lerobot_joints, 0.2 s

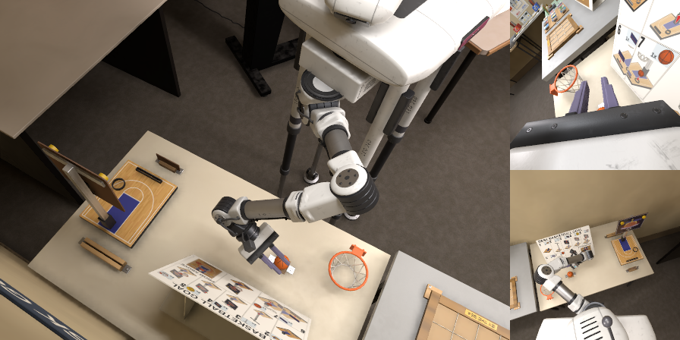R joints -56 112 118 122 106 113 -139, 614 227 148, -13 87 -48, 96 -2 -29, 23. Torso joints 659. Base. Camera 904 382 1220, -37 -35 -86, -72 70 2
{"j1.pos": -56.4, "j2.pos": 112.0, "j3.pos": 118.3, "j4.pos": 121.6, "j5.pos": 106.1, "j6.pos": 112.5, "j7.pos": -139.5, "grip.pos": 21, "t1.pos": 658.9, "forward.pos": 0.0, "left.pos": 0.0, "turn_left.pos": 0.0}

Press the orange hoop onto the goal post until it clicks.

{"j1.pos": -61.7, "j2.pos": 111.6, "j3.pos": 117.6, "j4.pos": 121.0, "j5.pos": 104.7, "j6.pos": 111.3, "j7.pos": -144.6, "grip.pos": 21, "t1.pos": 658.9, "forward.pos": 0.1, "left.pos": 0.0, "turn_left.pos": 0.0}
